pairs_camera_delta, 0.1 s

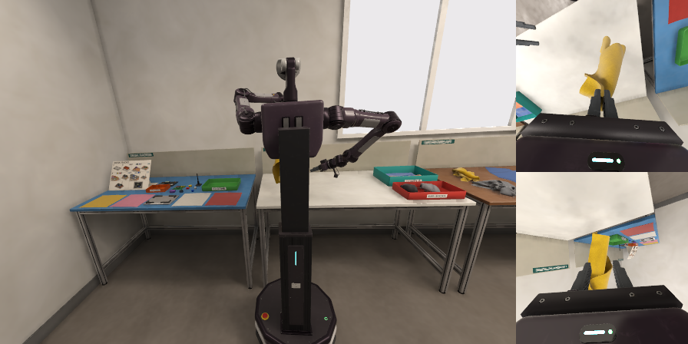R 402 -17 1496, -70 26 67, -61 26 -74, 40. L 193 -282 1593, 18 86 48, -86 -10 51, 5. Base. Camera 1512, -6 -95 -29

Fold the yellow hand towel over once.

R: position x=+1 y=+0 z=+0 rotation rx=+0.0 ry=-0.1 rz=+0.1 | L: position x=+1 y=+0 z=+0 rotation rx=+0.0 ry=+0.2 rz=+0.0 grip=-4 | base forward=+18 left=-34 turn_left=+0.0
